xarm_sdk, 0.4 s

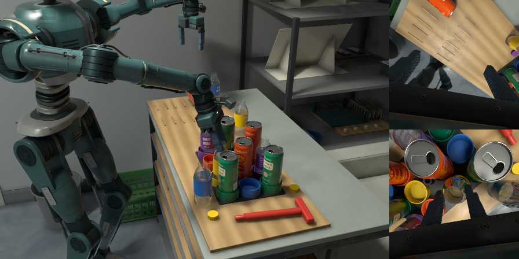R 622 -54 160, 35 1 -94, 3 -100 0, 36. L 359 429 334, -1 0 -100, 87 -50 0, 110. Base. Camera 888 -1073 763, -29 84 -46, 95 32 -2
right.set_servo_cartesian([622.1, -54.4, 160.4, -179.8, -20.6, 1.8])
right.set_gripper_position(276)
left.set_servo_cartesian([359.3, 428.9, 334.1, -179.7, 0.2, 60.0])
left.set_gripper_position(850)
base.move(0.0, 0.0, 0.0)

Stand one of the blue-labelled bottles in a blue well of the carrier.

right.set_servo_cartesian([614.7, -86.6, 210.7, -179.8, -24.4, 6.1])
right.set_gripper_position(323)
left.set_servo_cartesian([359.6, 429.1, 334.0, -179.7, 0.2, 60.0])
base.move(-0.1, 0.1, 0.0)
